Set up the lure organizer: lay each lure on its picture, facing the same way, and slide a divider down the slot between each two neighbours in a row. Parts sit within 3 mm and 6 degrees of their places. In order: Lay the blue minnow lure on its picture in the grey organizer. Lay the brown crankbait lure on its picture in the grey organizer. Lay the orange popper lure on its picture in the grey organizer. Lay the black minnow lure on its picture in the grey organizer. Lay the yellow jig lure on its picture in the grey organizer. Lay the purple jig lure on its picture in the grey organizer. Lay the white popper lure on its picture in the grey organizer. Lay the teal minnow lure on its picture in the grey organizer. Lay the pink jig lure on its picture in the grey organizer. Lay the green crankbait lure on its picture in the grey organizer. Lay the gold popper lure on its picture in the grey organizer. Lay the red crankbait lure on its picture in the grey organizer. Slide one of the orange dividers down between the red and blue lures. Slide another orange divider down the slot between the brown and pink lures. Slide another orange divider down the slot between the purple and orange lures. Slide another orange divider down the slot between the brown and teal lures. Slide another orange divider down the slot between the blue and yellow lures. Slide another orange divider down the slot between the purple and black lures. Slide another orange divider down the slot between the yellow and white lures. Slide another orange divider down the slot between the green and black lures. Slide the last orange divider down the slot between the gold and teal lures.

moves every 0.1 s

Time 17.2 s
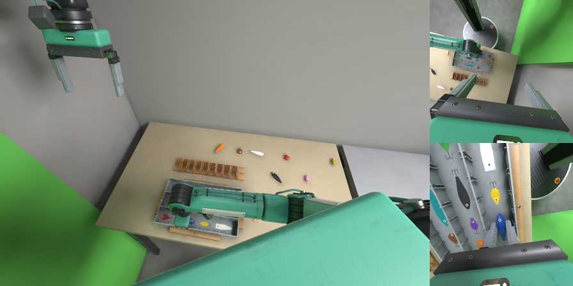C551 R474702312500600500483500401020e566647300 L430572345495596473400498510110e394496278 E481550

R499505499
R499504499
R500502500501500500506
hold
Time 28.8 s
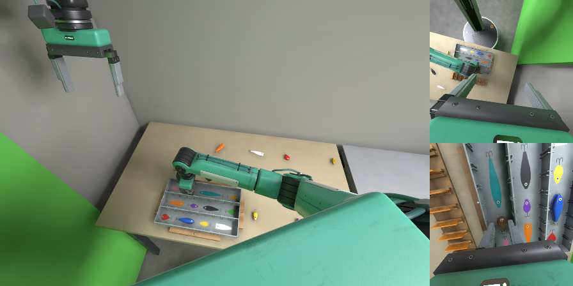C551 R475697346500600500484500401031e561639313 L430572345495596473400498510110e394496277 E481550

R506481509500495500500
R511488518500491500500
R518494531500485500500
R524498541500480500508
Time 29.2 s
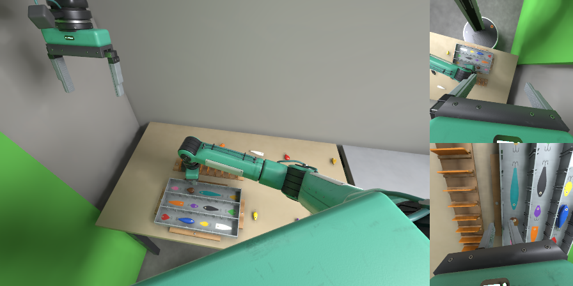C551 R481693356500600500502500400031e565635318 L430572345495596473400498510110e394496277 E481550

R527499549500477500500
R529499552500475500500
R531498554501473500500
R530499554501473500500
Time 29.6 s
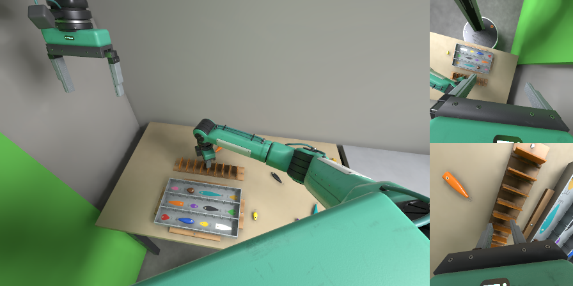C551 R493693378500600500538500408039e569626326 L430572345495596473400498510110e394496277 E481550

R530500554500474500500
R529501552500475500500
R526505545501477500500
R521510537501481500500
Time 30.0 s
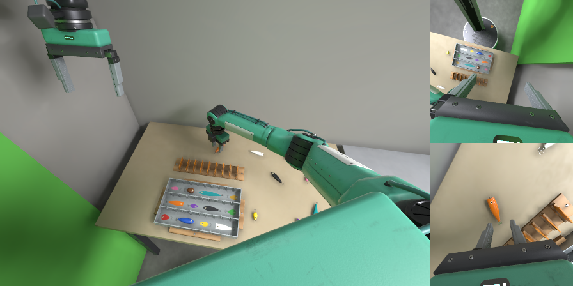C551 R505695400500600499568499426039e568618333 L430572345495596473400498510110e394496277 E481550

R514511525501487500500
R509509515501492500500
R504505505501496499500
R501502501
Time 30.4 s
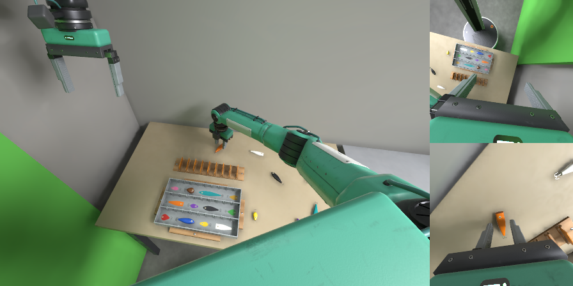C551 R509699406501600500575499434039e563616335 L430572345495596473400498510110e394496277 E481550

hold
hold
hold
hold
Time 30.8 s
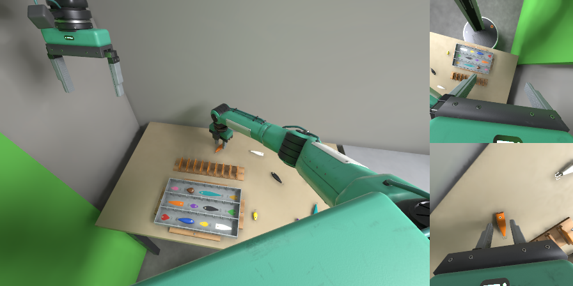C551 R509699406501600500575499434039e562616335 L430572345495596473400498510110e394496277 E481550

hold
R500498498
hold
hold
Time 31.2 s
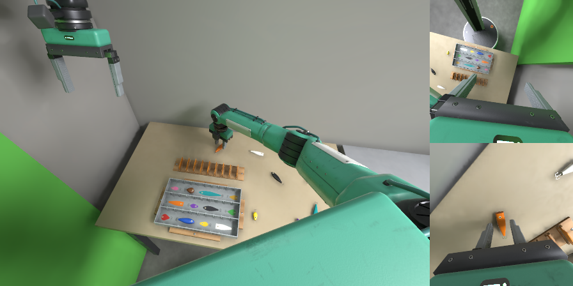C551 R509699406501600500575499434039e563616335 L430572345495596473400498510110e394496277 E481550

hold
R500502498
R499506498500500501500
R499509498
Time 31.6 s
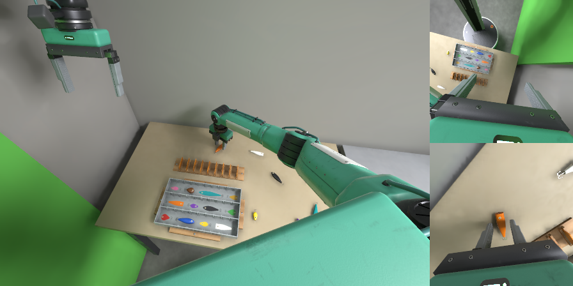C551 R508701406500600500575500434039e562616335 L430572345495596473400498510110e394496277 E481550

R500509499
R500507499
R500504498
R500501498500500500500
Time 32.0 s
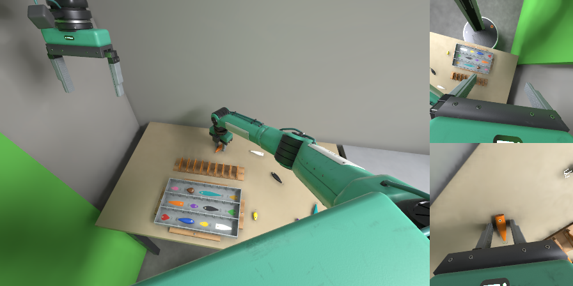C551 R509704406500600500575500434039e560617334 L430572345495596473400498510110e394496277 E481550

hold
R500498499
R500498499500500500480
hold
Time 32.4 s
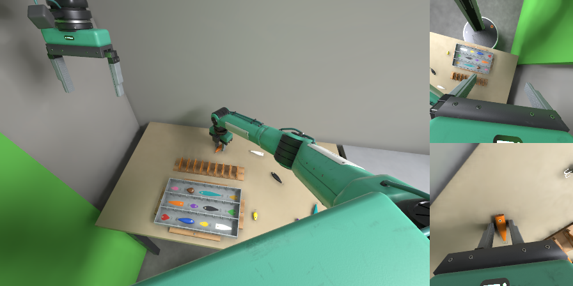C551 R508704406500600500575500434022e559617334 L430572345495596473400498510110e394496277 E481550

hold
hold
hold
R501495498
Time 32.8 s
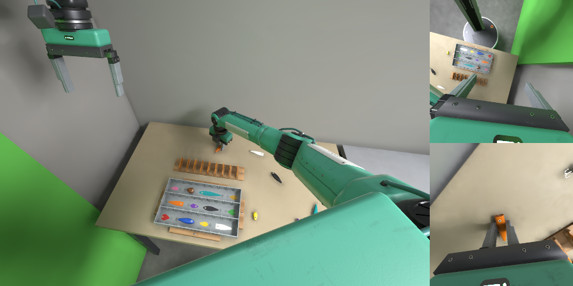C551 R508704406500600500575500434020e559617334 L430572345495596473400498510110e394496277 E481550

R501491498
R500489499
R500490499
R500492499
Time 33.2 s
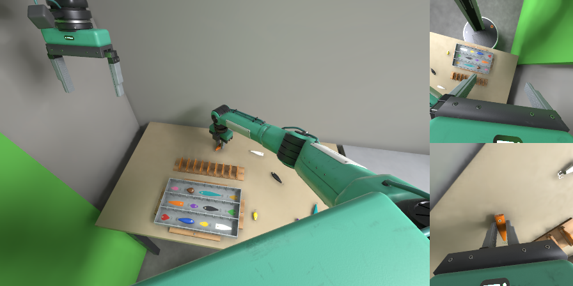C551 R509700406500600500575500434020e562616334 L430572345495596473400498510110e394496277 E481550

hold
hold
hold
R498493496500501500500
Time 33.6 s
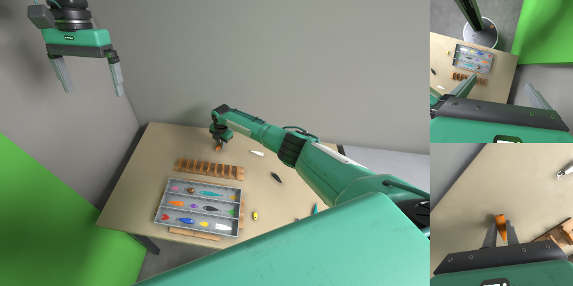C551 R508700406500600500575500434020e562616335 L430572345495596473400498510110e394496277 E481550

R496487493500502500500
R492482484500505500500
R486481475500509500500e511500498
R478486463500514500500e508505495
